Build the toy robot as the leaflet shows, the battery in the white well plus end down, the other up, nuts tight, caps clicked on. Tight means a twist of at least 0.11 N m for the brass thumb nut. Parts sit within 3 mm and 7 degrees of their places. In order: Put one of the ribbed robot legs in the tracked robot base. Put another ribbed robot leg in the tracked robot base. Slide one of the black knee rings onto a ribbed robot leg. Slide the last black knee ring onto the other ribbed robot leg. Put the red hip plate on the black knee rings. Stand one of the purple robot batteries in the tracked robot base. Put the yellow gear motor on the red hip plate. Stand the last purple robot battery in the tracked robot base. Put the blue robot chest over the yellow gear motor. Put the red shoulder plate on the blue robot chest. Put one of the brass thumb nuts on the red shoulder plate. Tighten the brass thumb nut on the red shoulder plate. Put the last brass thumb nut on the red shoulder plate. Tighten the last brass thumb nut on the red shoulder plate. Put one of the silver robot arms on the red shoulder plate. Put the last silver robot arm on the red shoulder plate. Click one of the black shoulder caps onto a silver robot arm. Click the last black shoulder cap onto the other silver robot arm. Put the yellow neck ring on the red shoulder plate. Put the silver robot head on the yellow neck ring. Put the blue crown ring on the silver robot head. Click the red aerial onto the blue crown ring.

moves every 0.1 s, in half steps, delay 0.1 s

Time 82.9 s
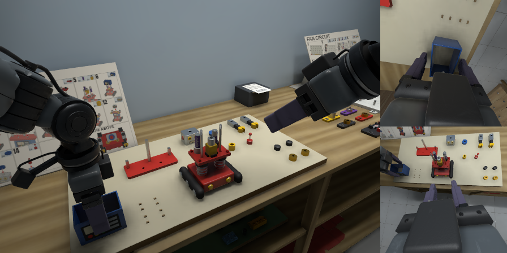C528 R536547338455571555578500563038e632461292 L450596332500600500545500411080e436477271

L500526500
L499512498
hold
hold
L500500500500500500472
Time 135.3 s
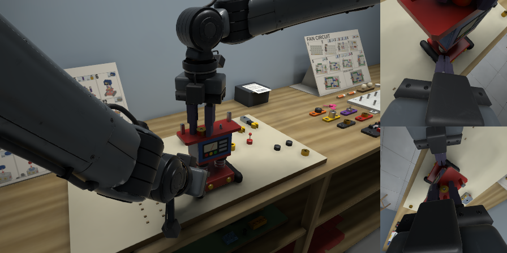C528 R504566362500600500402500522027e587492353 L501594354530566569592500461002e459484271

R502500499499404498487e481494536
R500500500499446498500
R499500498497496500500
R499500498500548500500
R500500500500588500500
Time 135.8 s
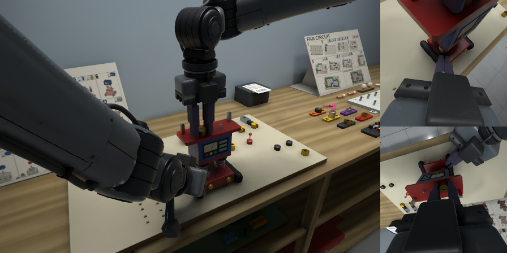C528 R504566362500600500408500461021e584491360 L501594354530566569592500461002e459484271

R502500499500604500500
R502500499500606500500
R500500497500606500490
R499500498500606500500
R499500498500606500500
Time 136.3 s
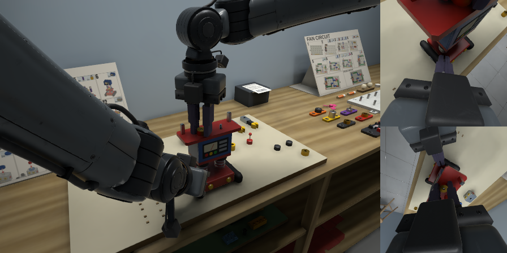C528 R504566363500600500414500551021e588493350 L501594354530566569592500461002e459484271

R499500498498600501500
R499500498498562501500
hold
R500500500500504500500
hold
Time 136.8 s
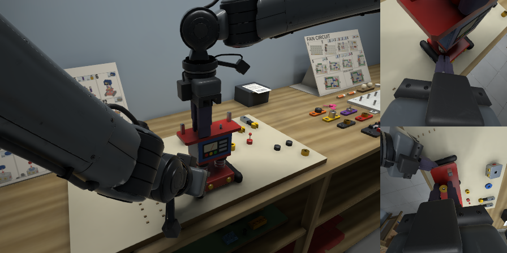C528 R504566362500600500464500593021e590493345 L501594354530566569592500461002e459484271

R500500500500500500510
R500500500500496500506
R499500498500486500500
R499500498500450500500
R500500500500414500500
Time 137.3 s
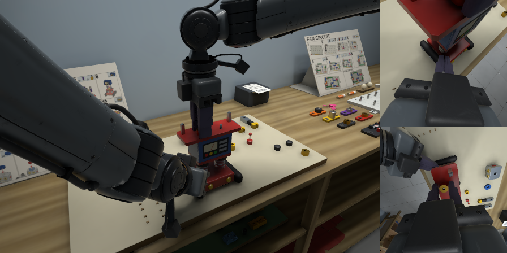C528 R504566362500600500460500592031e590493345 L501594354530566569592500461002e459484271

R501500502500398500500
R503500500500396500500
R500500500500396500500
R500502500499396498500
R500500500499396498500e482494533
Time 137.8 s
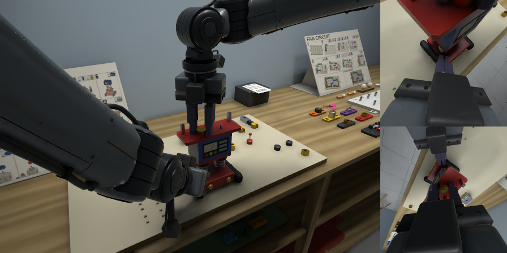C528 R504566362500600501402500522027e587492353 L501594354530566569592500461002e459484271

R502500499500406500487
R502500499498446501500
R500500500497496500500 L499510498
R499500498499548498500
R499500498500588500500
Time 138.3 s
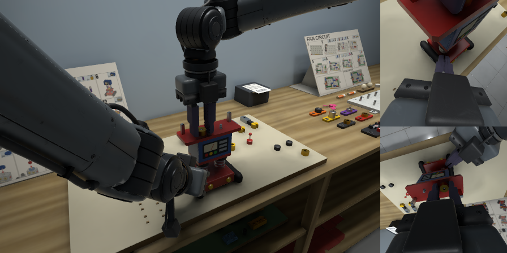C528 R504566363500600500408500461025e584491359 L501594355530566569592500461002e459484271

R502500499500604500500
R500500497500606500500
R500500500500606500500
R500500500500606500490
R500500500500606500500
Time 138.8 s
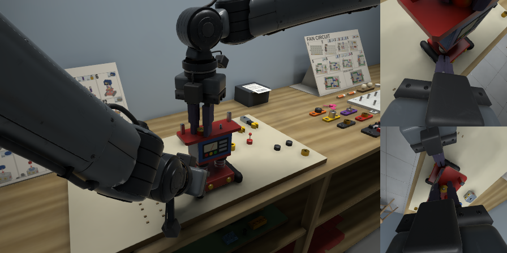C528 R504566362500600500414500551020e588493349 L501594355530566569592500461002e459484271

R500500500500598500510
R502500499500556500507
R502500499500506500500
R500500500500454500500 L499508496
R500500500500414500500
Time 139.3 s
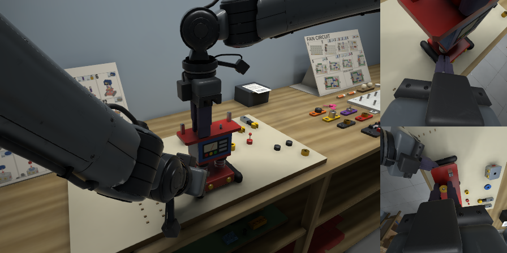C528 R504566362500600500460500592020e590493345 L501594355530566569592500461002e459484271

R500500500500398500500
R500500500500394500500
R500500500500394500500
R502500499500396500500
R500500500500398500500e482496533
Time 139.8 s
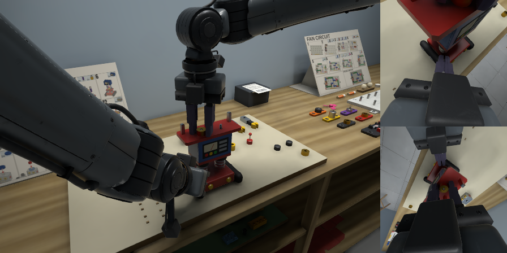C528 R504566362500600500402500522027e587492353 L501594354530566569592500461002e459484271

R500500500499406498487
R500500500499444498500 L499510496
R500500500500494500500
R500500497500548500500 L499508496
R500500497500588500500
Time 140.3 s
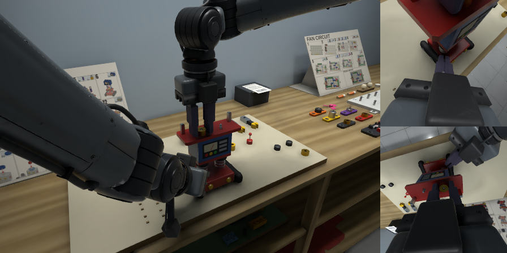C528 R504566363500600500408500461027e584491360 L501594355530566569592500461002e459484271

R500500497500604500500
R500500497500606500500
R500500497500606500500 L498510497
R500500497498606501490
R499500498498606501500
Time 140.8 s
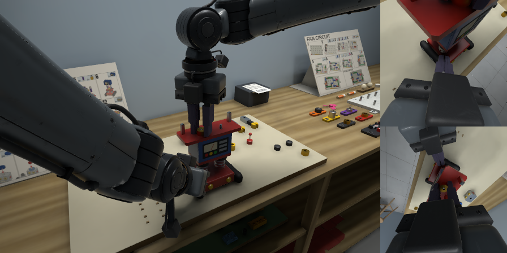C528 R504566363500600500414500551021e588493349 L501594355530566569592500461002e459484271

R499500498500598500510 L499510496
R499500498500556500507
R499500498500506500500
R499500498500454500500
R500502500500414500500 L499508496
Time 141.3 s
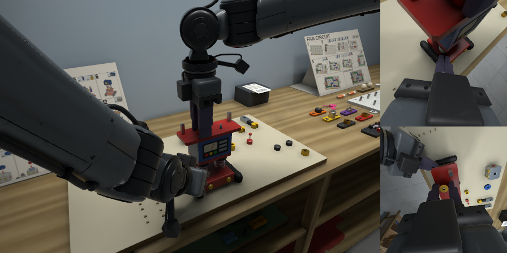C528 R504566362500600500460500592031e590493345 L501594354530566569592500461002e459484271

R501500502500398500500
R501500502500396500500
R500500500498396501500
R502500499499396498500
R500500500500398500500 L499510498
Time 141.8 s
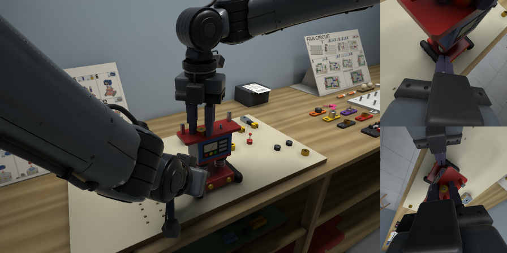C528 R504566362500600500402499522028e588493353 L501594354530566569592500461002e459484270

R500500500500406500487e484492536
R503500500499446498500
R500500497497496500500
R499500498500548500500
R500500500500586500500
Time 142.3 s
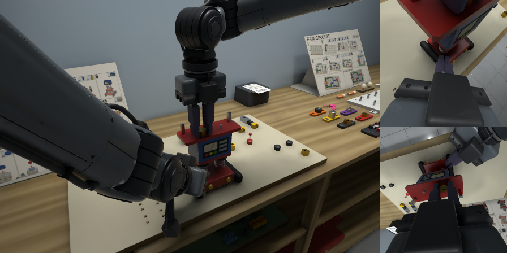C528 R504566362500600500408500461021e584491359 L501594355530566569592500461002e459484271

R500500500500604500500
R500500500500608500500 L499510496
R500500500500606500490
R500500500500606500500 L499508496
R500500500500606500500
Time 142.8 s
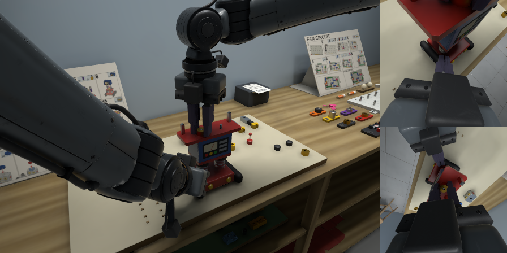C528 R504566362500600500414500551020e589493349 L501594354530566569592500461002e459484271

R500500500498598501500
R500500500498560501500
R500500500500520500500
hold
hold
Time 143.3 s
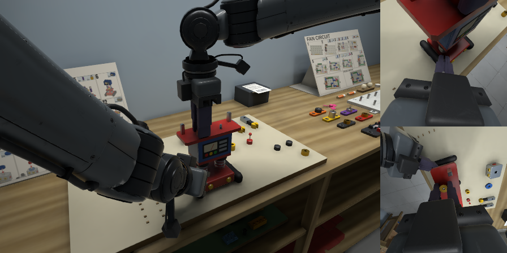C528 R504566362500600500465500594020e590493345 L501594354530566569592500461002e459484271

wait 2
R500500500500496500510
R500500500500486500507
R500500500500450500500
R500500500500414500500
R500500500500398500500
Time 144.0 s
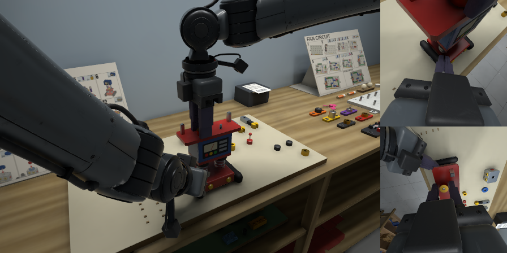C528 R504566362500600500448500585030e590493346 L501594354530566569592500461002e459484271

R502500499500396500500
R502500499500396500500
R500502500500396500500
R500500500500398500500
R500500500499406498487
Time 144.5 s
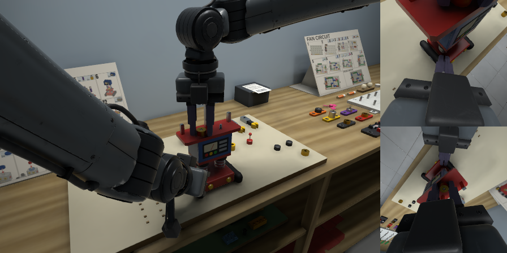C528 R504566362500600501400500502027e587492355 L501594354530566569592500461002e459484271

R500500500499446498500
R500500500500496500500
R500500497500548500500
R502500499500588500500
R502500499498604501490
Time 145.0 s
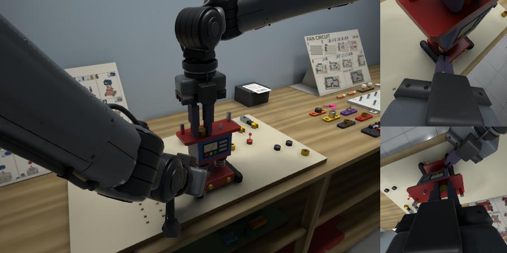C528 R504566363500600501404500474020e585491358 L501594354530566569592500461002e459484271

R500500500498606501500
R500500500500606500500
R500500500500606500500 L498510497
R500500500500608500500
R500500500500598500510
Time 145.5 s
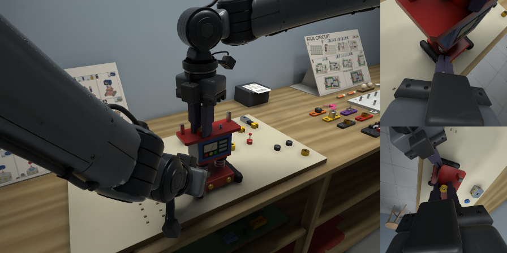C528 R504566362500600500426500567020e589493349 L501594354530566569592500461002e459484271

R500500500500556500507
R500500500498506501500
R500500500498454501500
R500500497500414500500
R502500499502398499500
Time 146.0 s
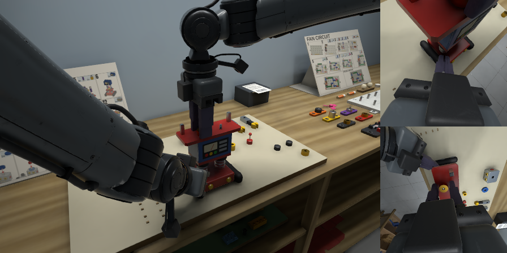C528 R504566362499600500448500586027e590493346 L501594354530566569592500461002e459484271

R502500499500394500500
R500500500499396498500e486498522
R500500500499398498500
R499500498500396500500
R500500500500404500487
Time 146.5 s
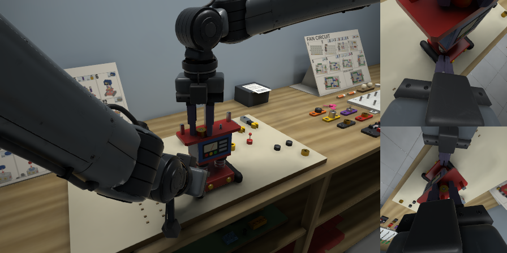C528 R504566362500600500400500502027e587492354 L501594354530566569592500461002e459484271

R503500500499446498500
R500500500498496501500
R500500497498546501500
R500500497500586500500
R500500497500602500500
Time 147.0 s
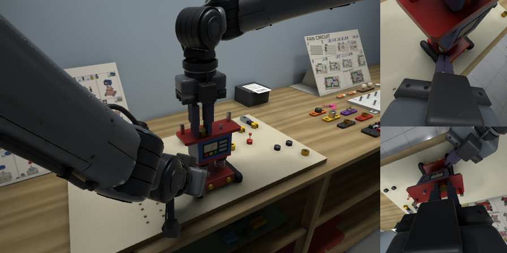C528 R504566363500600500404500473020e585492358 L501594354530566569592500461002e459484271

R500502497499596498500
R502502499499560498500
R500500500500522500500
hold
R500500500500502500490
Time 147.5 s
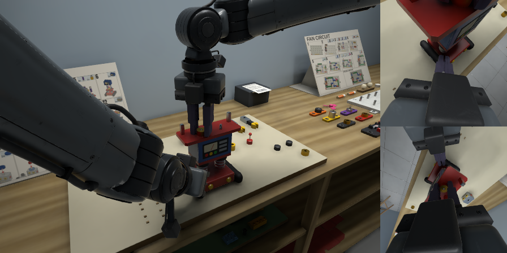C528 R504566362500600500407500536021e588493350 L501594354530566569592500461002e459484271

R500500500500504500500
R500500500500516500500
R500500500500528500500
R502500499501532502500
R500500500501532502500
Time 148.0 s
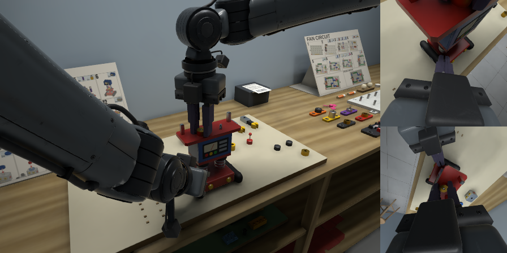C528 R504566362500600500412500547021e588493349 L501594354530566569592500461002e459484271

R500500500500520500500
hold
hold
R500500500500514500500
R500500500500528500500
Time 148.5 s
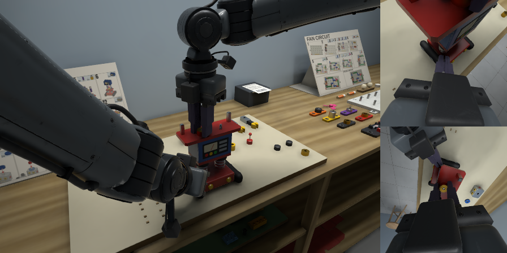C528 R504566362500600500420500560020e589493349 L501594354530566569592500461002e459484271

R500500500500534500500
R500500500500532500500
R499500498500520500500
hold
hold
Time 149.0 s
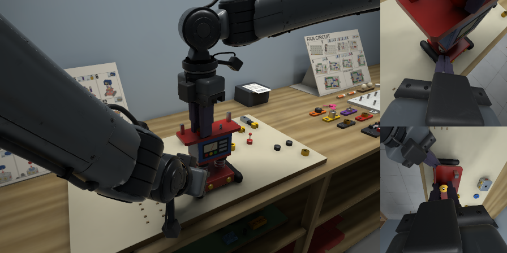C528 R504566363500600500437500577020e590493347 L501594354530566569592500461002e459484271

hold
R499500498500516500500
R499500498500532500500
R500500500498536501500
R502500499498532501500
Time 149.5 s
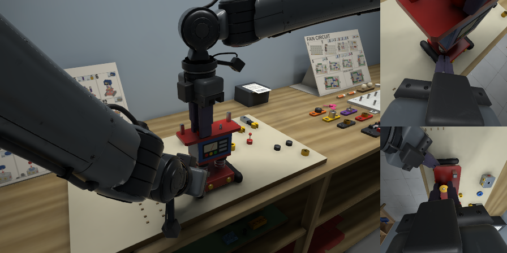C528 R504566362500600500446500584021e590493346 L501594354530566569592500461002e459484271

R502500499500520500500
hold
hold
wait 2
R502500499500502500510
R502500499500502500506
